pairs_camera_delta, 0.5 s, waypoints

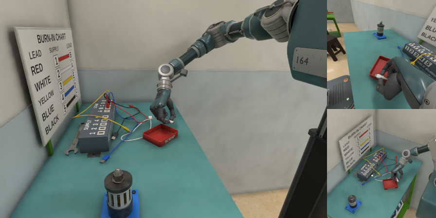R 25 57 733, 34 94 7, -60 28 -75, 2, tips 18 34 106, 18 57 109, 7 46 62, -10 43 56, -22 42 51. Base. Camera 1194, 4 -92 -39

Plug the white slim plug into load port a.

position x=+0 y=+10 z=-2 rotation rx=-0.2 ry=+2.9 rz=+1.2 grip=-2 thumb thumb_x=+1 thumb_y=+7 thumb_z=-3 index index_x=+2 index_y=-8 index_z=-4 middle middle_x=+0 middle_y=+0 middle_z=+0 ring ring_x=+0 ring_y=+0 ring_z=+0 little little_x=+0 little_y=+0 little_z=+0 | base forward=+0 left=+0 turn_left=+0.0
